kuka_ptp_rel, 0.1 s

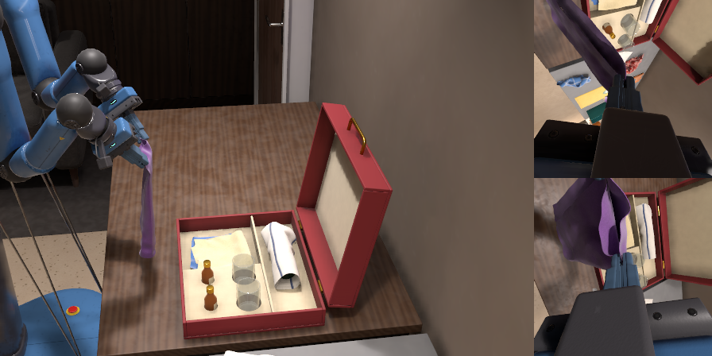R joints 42 -1 138 42 -115 -112, 396 -333 353, 57 30 -77, 81 -1 59, 2. L joints -56 14 116 -6 -85 133, 397 -221 354, 49 -52 -70, 81 -1 58, 2. Torso joints 812. Base. Camera 455 -1742 1172, 14 84 -53, 99 -16 1

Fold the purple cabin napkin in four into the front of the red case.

R: PTP_REL {A1 1.36, A2 -0.78, A3 1.44, A4 1.06, A5 -0.69, A6 -0.35}
R: GRIP(0.0)
L: PTP_REL {A1 -1.17, A2 -0.54, A3 1.32, A4 -1.09, A5 -0.57, A6 0.60}
L: GRIP(5.7)
SET_base({forward 1.4, left 0.0, turn_left 0.02})
